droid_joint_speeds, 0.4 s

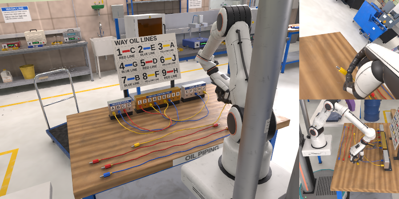R joints 27 29 96 -58 100 115, 442 -322 62, -1 -2 -100, -95 -32 2, 0, tips 24 55 155, 26 75 156, 10 64 89, -15 61 80, -31 59 73. Torso joints 530. Base. Camera -306 532 590, 82 -41 -41, -47 -88 -6

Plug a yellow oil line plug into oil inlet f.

[-0.23, -0.10, 0.07, -0.13, -0.19, -0.33, 1.00, 0.002, 0.005, 0.000, 0.002, -0.005, -0.003, 0.000, 0.000, 0.000, 0.000, 0.000, 0.000, 0.000, 0.000, 0.000, 0.000, 0.000, 0.000, 0.000]
